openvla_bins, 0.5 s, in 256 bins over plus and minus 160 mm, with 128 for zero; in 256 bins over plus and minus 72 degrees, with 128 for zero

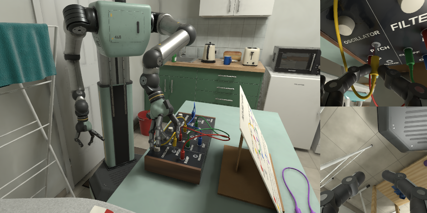R -455 227 1193, 1 97 24, 85 -14 51, 25, tips 0 -22 145, 23 102 129, 0 20 147, -23 102 129. L 46 114 713, 37 91 -16, 78 -21 59, 8, tips 0 15 145, 23 -83 143, 0 -11 147, -23 -83 143. Base. Camera 1281, 1 -93 -36

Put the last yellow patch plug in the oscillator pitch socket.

128 128 128 128 128 128 51 128 128 128 128 128 128 128 128 128 128 128 128 128 132 129 128 128 128 0 128 128 128 128 128 128 128 128 128 128 128 128 128 128 128
